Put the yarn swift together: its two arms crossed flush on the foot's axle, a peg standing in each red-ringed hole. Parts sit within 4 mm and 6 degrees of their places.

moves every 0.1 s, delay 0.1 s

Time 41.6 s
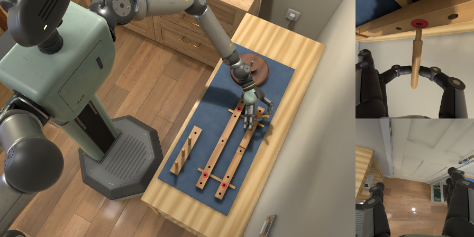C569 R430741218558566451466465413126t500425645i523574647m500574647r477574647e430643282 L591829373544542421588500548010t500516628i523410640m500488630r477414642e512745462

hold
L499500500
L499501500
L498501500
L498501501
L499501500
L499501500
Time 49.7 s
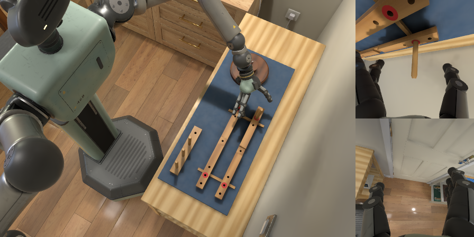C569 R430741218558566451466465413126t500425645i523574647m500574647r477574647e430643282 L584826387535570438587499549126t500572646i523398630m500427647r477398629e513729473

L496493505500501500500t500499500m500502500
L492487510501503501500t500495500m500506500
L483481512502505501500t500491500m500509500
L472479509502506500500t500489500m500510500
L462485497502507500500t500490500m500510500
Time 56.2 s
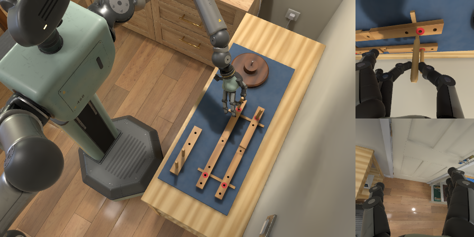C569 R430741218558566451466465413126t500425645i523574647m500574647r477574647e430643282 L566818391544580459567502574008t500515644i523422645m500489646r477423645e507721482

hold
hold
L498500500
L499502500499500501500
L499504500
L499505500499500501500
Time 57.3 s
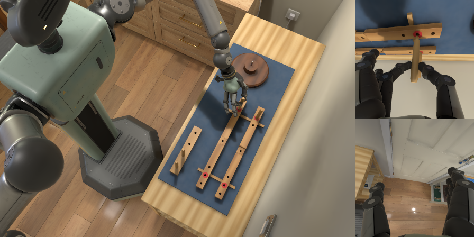C569 R430741218558566451466465413126t500425645i523574647m500574647r477574647e430643282 L567822392544580458566503575008t500515644i523422645m500489646r477423645e508723481

L499501500
L499501500
L499501500
L499501500
L499502499
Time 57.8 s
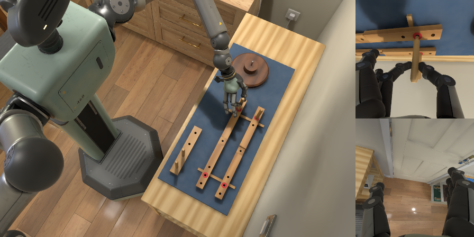C569 R430741218558566451466465413126t500425645i523574647m500574647r477574647e430643282 L567824392544580458566503575008t500515644i523422645m500489646r477423645e508724480

L499503499
L499504500e504500496
L498505501
L499505500
L499506500
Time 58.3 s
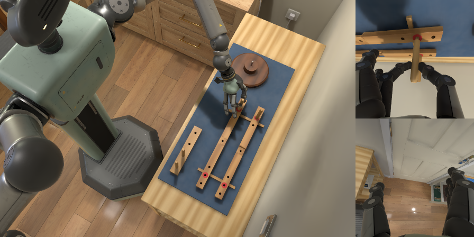C569 R430741218558566451466465413126t500425645i523574647m500574647r477574647e430643282 L567826392544580458566503575008t500515644i523422645m500489646r477423645e509724479

L499505501
L498505501
L498504500
L498503500
hold
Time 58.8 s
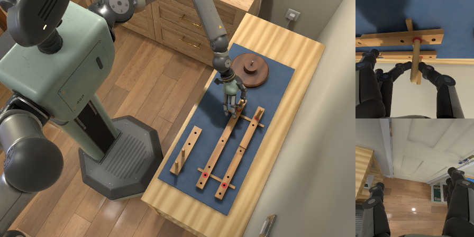C569 R430741218558566451466465413126t500425645i523574647m500574647r477574647e430643282 L567828392544580458566503575008t500515644i523422645m500489646r477423645e509725479

hold
hold
L499499500
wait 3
L499500500500501500500t500489496m500518492
L499501500500503500500t500498499m500503499
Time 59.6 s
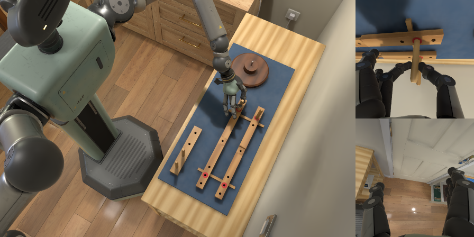C569 R430741218558566451466465413126t500425645i523574647m500574647r477574647e430643282 L567828392544580458566503575008t500515644i523422645m500489646r477423645e509725479

Lt500501500m500499500
L498501501
Lt500501500
L499499501t500501500m500500499
L496493503500501500500t500504500i500498499m500496500r500498499
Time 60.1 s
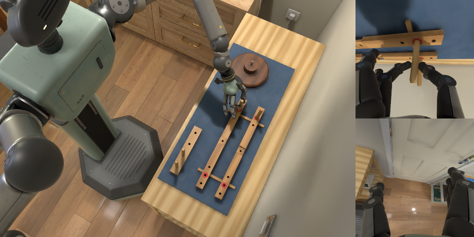C569 R430741218558566451466465413126t500425645i523574647m500574647r477574647e430643282 L567829392542580457568503573013t500516645i523422645m500486647r477423645e509725479

L491486506500502500500t500509500i500489494m500491500r500488494
L482478505500506499500t500512500i500483491m500488500r500486492
L473476500500510499500t500513500i500485491m500488500r500486492
L466484487499512499500t500512500i500488492m500488500r500487491
L461493474499513499500i500490493r500490493
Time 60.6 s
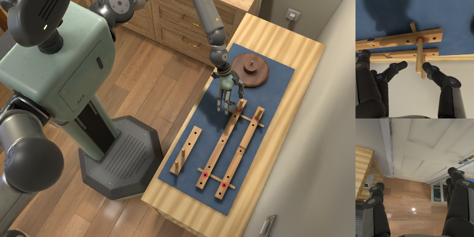C569 R430741218558566451466465413126t500425645i523574647m500574647r477574647e430643282 L560821394539580454574502567034t500527645i523408637m500475647r477410638e505719484

L459498468500513500500t500504500r500492493
L459499467500513500500i500495496r500495496
L459499467499513499500i500498498
L458498468499513499500
L458498468500513500500
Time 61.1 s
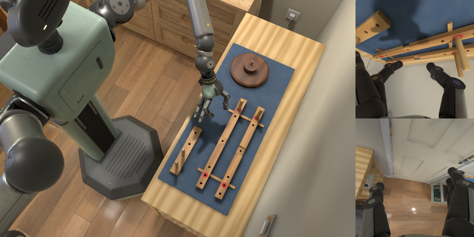C569 R430741218557566451466465413126t500425645i523574647m500574647r477574647e430643283 L538819378528579445588502547049t500534645i523398629m500467647r477398630e506722483

L458499467500513500500e512512484
L459499467499513499500e513512481
L461498468499513499500
L461498470500513500500
L465498473500511499500
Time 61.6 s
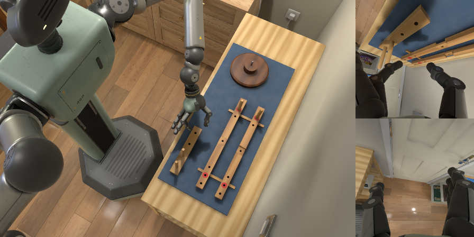C569 R430741218558566451466465413126t500425645i523574647m500574647r477574647e430643282 L516819361515578439597501525049t500534645i523398629m500467647r477398629e511729474

L472499478499509499500
L478499483499507500500
L485499489500504500500
L491499494500503500500
L495499497
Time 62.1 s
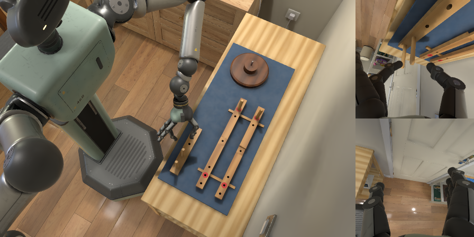C569 R430741218558566451466465413126t500425645i523574647m500574647r477574647e430643282 L501819350506578437600500510049t500534645i523398629m500467647r477398629e515735466

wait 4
L500500501
hold
hold
hold
L500505497t500497500m500504500
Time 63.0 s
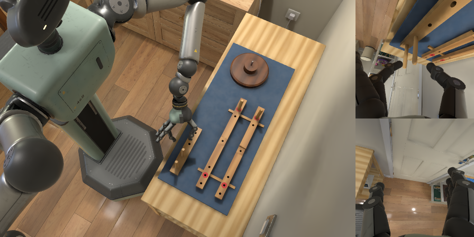C569 R430741218558566451466465413126t500425645i523574647m500574647r477574647e430643282 L500819349505578437600500508049t500534645i523398629m500467647r477398629e515736465

L500511492t500495500m500505500
L500515487m500505500
L501518484500499499500t500495500m500505500
L501518484t500495500m500505500
L500515487t500495500m500505500
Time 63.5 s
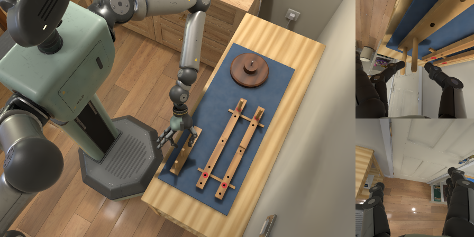C569 R430741218557566451466465413126t500425645i523574647m500574647r477574647e430643282 L501826343506578437600500509038t500529645i523398629m500473647r477398630e516741459

L500511491t500495500m500505500
L500507494t500495500m500505500
L499503497t500495500m500505500
Lt500495500m500505500
Lt500495500m500505500
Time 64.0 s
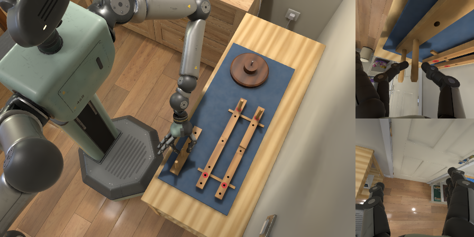C569 R430741218558566451466465413126t500425645i523574647m500574647r477574647e430643282 L501831339506578437600500509024t500522645i523398629m500480647r477398630e516746454

Lt500495500m500505500
Lt500495500m500505500
Lt500495500m500505500
Lt500495500m500505500
Lt500497499m500505498
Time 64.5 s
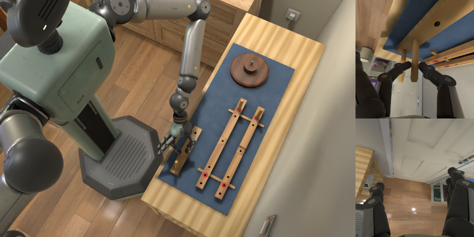C569 R430741218558566451466465413126t500425645i523574647m500574647r477574647e430643282 L501831339506578437600500509012t500516645i523398629m500486647r477398630e516746454

Lt500491496i500504504m500516493r500504503
L500500501t500484492i500506505m500526486r500506505
Lt500482491i500506505m500527485r500506505
Lt500482491i500506505m500528485r500506505
L499498500t500482492i500506505r500506505
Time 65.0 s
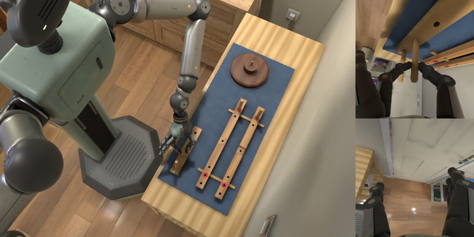C569 R430741218558566451466465413126t500425645i523574647m500574647r477574647e430643282 L501831339506578437600500509008t500514644i523403634m500488646r477403634e516746454

L499491500i500507505r500507505
L500482500r500507504e506490500
L505473497500498500500
L512469491500496500500i500504503r500505503
L523475481500491501500i500505503r500507504
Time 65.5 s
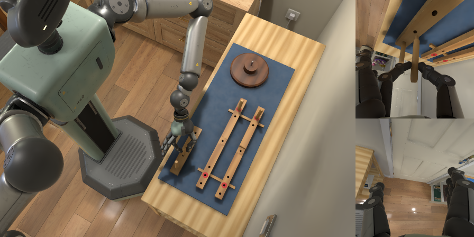C569 R430741218558566451466465413126t500425645i523574647m500574647r477574647e430643283 L503822338507578437599500511008t500514644i523411640m500488646r477413640e518742454

L534486473500486501500
L539493469500483500500i500501500
L539496468500482500500i500501500r500503501
L538498469500483500500i500502501e507504462
L539499469500484500500i500504502r500502501e506503461
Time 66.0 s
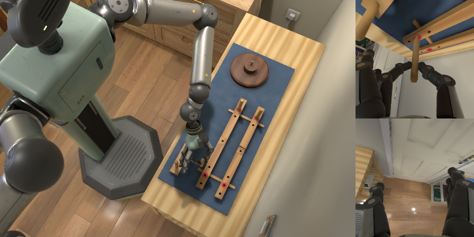C569 R430741218557566451466465413126t500425645i523574647m500574647r477574647e430643283 L522817322523578441593501538008t500514644i523416642m500488646r477420644e522743441

L537501471500486500500e504504462
L535502472500488500500
L529502477500491500500i500503501r500501500
L522500483500493500500
L515500490500495500500
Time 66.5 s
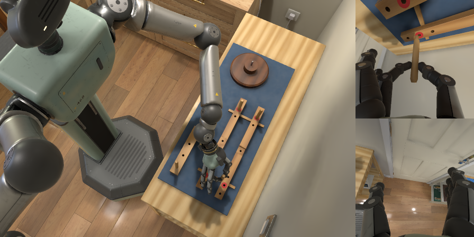C569 R430741218558566451466465413126t500425645i523574647m500574647r477574647e430643283 L541818307535578448582502557008t500514644i523420644m500488646r477422645e523745422

L509499494499497500500i500502501
hold
L500499500500499499500
hold
L499500501500500500500
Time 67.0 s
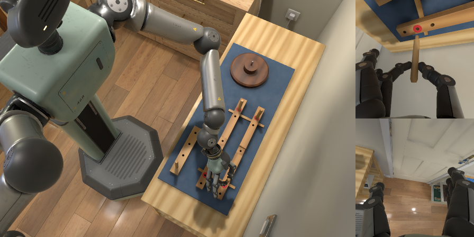C569 R430741218558566451466465413126t500425645i523574647m500574647r477574647e430643283 L544818304537578449579502561008t500514644i523423645m500488646r477422645e523745418

hold
hold
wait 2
L500500501
L500502502
L499504502499500500500
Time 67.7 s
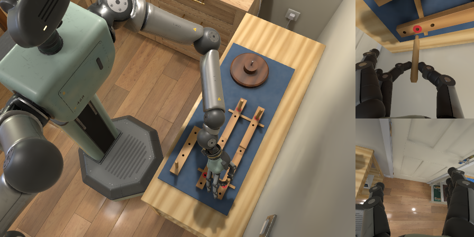C569 R430741218558566451466465413126t500425645i523574647m500574647r477574647e430643283 L544818304537578449579502561008t500514644i523423645m500488646r477422645e523745418

L499505502499500499500
L499505502499500499500
L499505502
L499505501
L499504501
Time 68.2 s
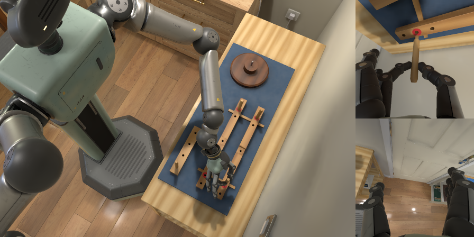C569 R430741218558566451466465413126t500425645i523574647m500574647r477574647e430643283 L544822305538577448579502561008t500514644i523423645m500488646r477422645e522747418

L499503501
L499502501
L499501501
L499501501
L499501501
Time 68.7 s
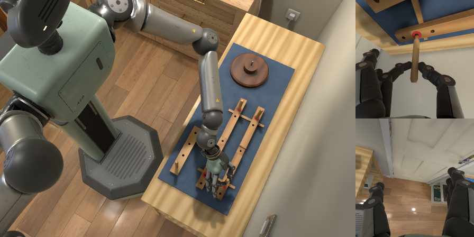C569 R430741218558566451466465413126t500425645i523574647m500574647r477574647e430643283 L544823305538577448580502561008t500514644i523423645m500488646r477422645e522747418

L499501501
L500502501
L500503501
L500503501
L499504501
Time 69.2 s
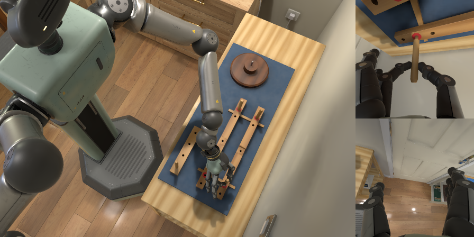C569 R430741218558566451466465413126t500425645i523574647m500574647r477574647e430643283 L544825305538577448580502561008t500514644i523423645m500488646r477422645e521748418

L499505501
L499505501
L499505501
L499505501
L499505501
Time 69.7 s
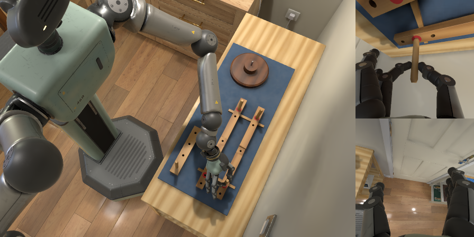C569 R430741218558566451466465413126t500425645i523574647m500574647r477574647e430643283 L544827305538577448579502561008t500514644i523423645m500488646r477422645e521749418

L499505501
hold
hold
hold
L499501502500502500500t500491496m500514494
L499501502500503500500t500499500m500501500
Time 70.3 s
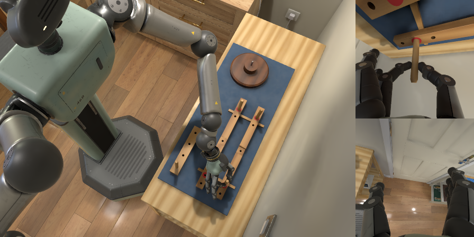C569 R430741218558566451466465413126t500425645i523574647m500574647r477574647e430643283 L544828305538577448580502560008t500514644i523423645m500488646r477422645e521749417

Lt500501500m500499500
hold
Lt500501500
L499498501t500501500m500500499
L496493505500501500500t500505500i500498499m500496500r500498499
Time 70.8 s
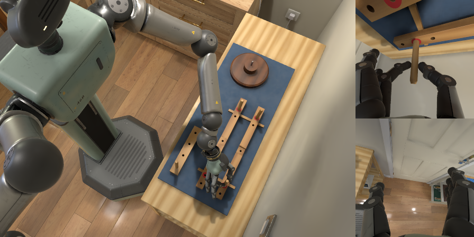C569 R430741218558566451466465413126t500425645i523574647m500574647r477574647e430643283 L544829305536577447581502559013t500516645i523423645m500486647r477422645e521749418

L492485510500502500500t500511500i500487493m500490500r500488494
L486477516500505500500t500513500i500481489m500487500r500486492
L478473521500509500500t500513500i500481488m500487500r500486492e507484524
L469473523501511500500t500511500i500487491m500489500r500487491
L461475524501512500500t500507500i500492494r500489492
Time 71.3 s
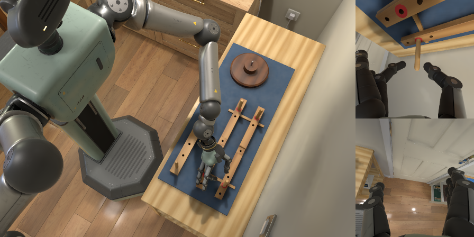C569 R430741218558566451466465413126t500425645i523574647m500574647r477574647e430643282 L537819312531577444586502550040t500529645i523404635m500472647r477407637e523745426

L456481524501514500500
L455488524501516500500i500498498r500496496
L453496524501516500500
L454502524501514500500i500499499r500499499e496497520
L456507523501512500500e495500517
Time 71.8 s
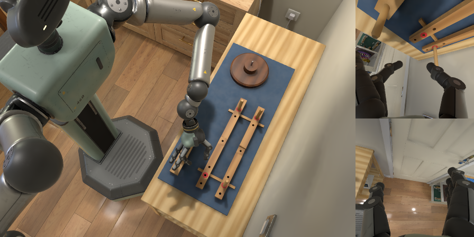C569 R430741218558566451466465413126t500425645i523574647m500574647r477574647e430643282 L513812326516578439597500526050t500534645i523398630m500467646r477401632e523740441

L460510521501510500500r500497498e493504515
L466511517500508500500r500496497e493505513
L475509513500506500500r500498498e495504509
L483506509500504500500
L489503505500503500500r500499499
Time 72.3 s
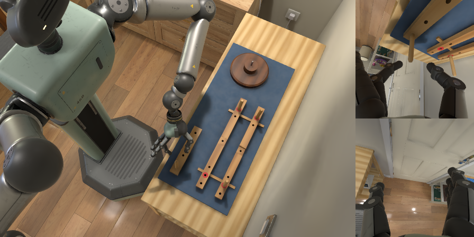C569 R430741218558566451466465413126t500425645i523574647m500574647r477574647e430643282 L495818335506579439599500510050t500534645i523398630m500467646r477398630e520742449

L495501503
hold
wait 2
L500505496t500497500m500503500r500499499
L501511490t500495500m500505500
L501516486
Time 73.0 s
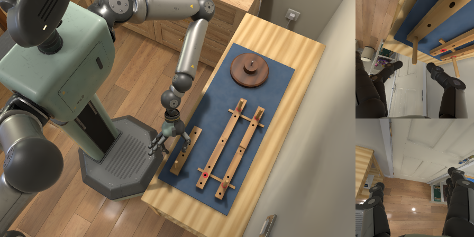C569 R430741218558566451466465413126t500425645i523574647m500574647r477574647e430643283 L493819336505579439600500508049t500534645i523398630m500467646r477399630e519743450

L501519484t500495500m500505500r500498498
L501518485t500495500m500505500
L500516487t500495500m500505500
L500512491t500495500m500505500
L500507495t500495500m500505500
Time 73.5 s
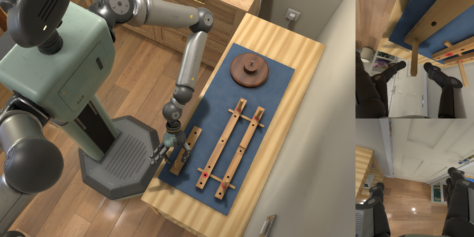C569 R430741218558566451466465413126t500425645i523574647m500574647r477574647e430643283 L494829327505579439600500508035t500527645i523398630m500475646r477400631e518749441

L500503498t500495500m500505500
Lt500495500m500505500
Lt500495500m500505500
Lt500495500m500505500
Lt500495500m500505500
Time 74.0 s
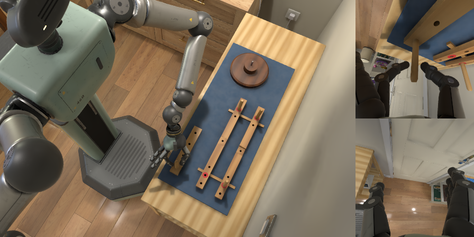C569 R430741218558566451466465413126t500425645i523574647m500574647r477574647e430643282 L494831326505579439600500508021t500521645i523398630m500482647r477400631e518751440

Lt500495500m500505500
Lt500495500m500505500
Lt500500501m500501500
Lt500494497i500502501m500511495r500499499
Lt500487494i500506505m500521489r500502502
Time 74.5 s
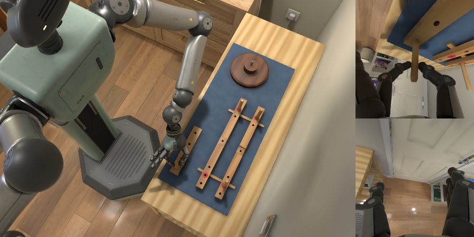C569 R430741218558566451466465413126t500425645i523574647m500574647r477574647e430643282 L494831326505579439600500508012t500516645i523398630m500486647r477400631e518751440

Lt500482491i500506505m500528485r500505504
L499500500500500501500i500506505m500526486r500507505
Lt500483492i500506505m500526486r500507505
L499499501i500507505r500507505
L499497501i500507504r500507504
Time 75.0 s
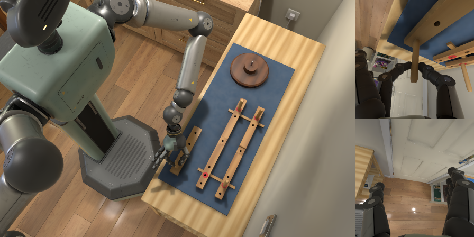C569 R430741218558566451466465413126t500425645i523574647m500574647r477574647e430643282 L494831326505579439600501508008t500514644i523405636m500488646r477407637e518751439

L500490501i500507504r500507504
L501481500500499499500i500507504r500505503
L505473499500497500500i500507504r500506503
L511470497500494500500i500507504
L520476494500488500500e508490493
